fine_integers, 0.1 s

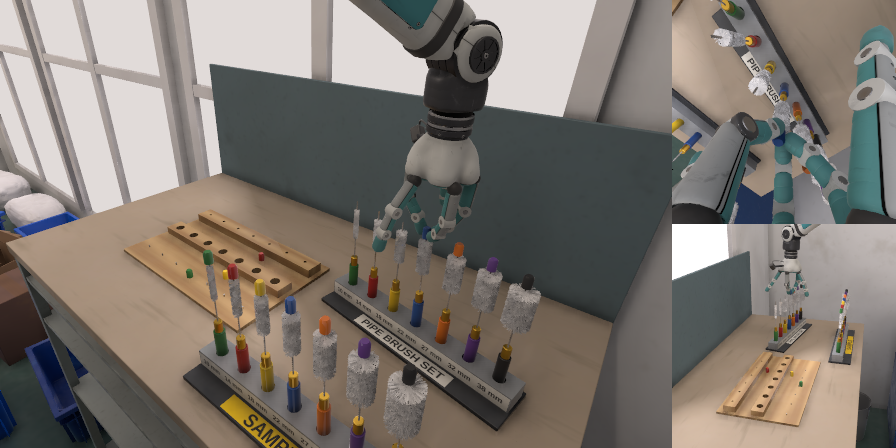R 719 -109 226, 1 4 -100, 20 -98 -3, 5, tips 0 -12 146, 99 -32 141, 3 7 144, -7 9 146, -89 -29 145. Base. Camera 288 -454 517, 52 71 -47, 81 -58 2
71861,-10853,22624,-30909,-3126,-191,458,0,-1243,14632,9897,-3193,14073,267,671,14353,-714,865,14578,-8896,-2870,14516,0,0,0

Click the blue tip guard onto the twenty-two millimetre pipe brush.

71900,-10863,21621,-30910,-3127,-195,0,0,157,13732,9937,-3267,13973,-133,-129,13753,-14,-135,13778,-8887,-2855,14525,3,-1,-1
